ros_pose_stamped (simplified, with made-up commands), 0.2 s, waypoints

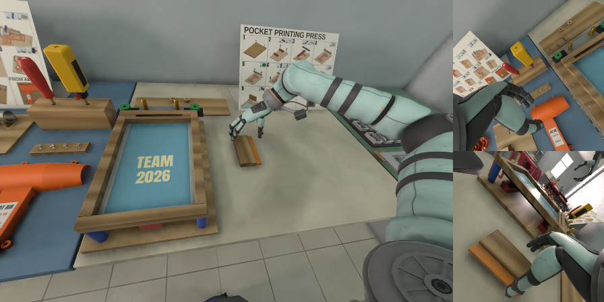R 528 -304 900, 0 0 -100, 26 97 0, 76, tips 13 -5 105, 20 84 106, 6 83 105. L 604 188 1114, -47 0 -88, -88 0 47, 34, tips 13 -16 104, 20 -63 106, 5 -63 106. Base. Head -26 33. Camera 211 -40 1251, 58 -36 -73, -42 -90 11
right_pose: {position: {x: 0.5279, y: -0.3039, z: 0.8995}, orientation: {x: 0.131, y: 0.991, z: 0.000, w: 0.000}}
right_gripper: {position: 0.0762}
right_thumb: {thumb_x: 0.0126, thumb_y: -0.0052, thumb_z: 0.1048}
right_index: {index_x: 0.0198, index_y: 0.0839, index_z: 0.1055}
right_middle: {middle_x: 0.0057, middle_y: 0.0832, middle_z: 0.1052}
left_pose: {position: {x: 0.6038, y: 0.1881, z: 1.1143}, orientation: {x: 0.685, y: -0.686, z: -0.172, w: 0.174}}
left_gripper: {position: 0.0338}
left_thumb: {thumb_x: 0.0126, thumb_y: -0.0162, thumb_z: 0.1044}
left_index: {index_x: 0.0200, index_y: -0.0625, index_z: 0.1057}
left_middle: {middle_x: 0.0054, middle_y: -0.0626, middle_z: 0.1058}
base: {forward: 0.0000, left: 0.0000, turn_left: 0.000}
head: {pan: -0.452, tilt: 0.582}

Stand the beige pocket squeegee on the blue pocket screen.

right_pose: {position: {x: 0.5285, y: -0.3039, z: 0.8979}, orientation: {x: 0.131, y: 0.991, z: 0.000, w: 0.001}}
right_gripper: {position: 0.0760}
right_index: {index_x: 0.0197, index_y: 0.0832, index_z: 0.1054}
right_middle: {middle_x: 0.0056, middle_y: 0.0834, middle_z: 0.1052}
left_pose: {position: {x: 0.6040, y: 0.1888, z: 1.1121}, orientation: {x: 0.685, y: -0.686, z: -0.173, w: 0.172}}
left_gripper: {position: 0.0339}
left_thumb: {thumb_x: 0.0127, thumb_y: -0.0160, thumb_z: 0.1044}
left_index: {index_x: 0.0200, index_y: -0.0618, index_z: 0.1057}
left_middle: {middle_x: 0.0054, middle_y: -0.0627, middle_z: 0.1057}
base: {forward: 0.0001, left: 0.0002, turn_left: 0.000}
head: {pan: -0.449, tilt: 0.581}
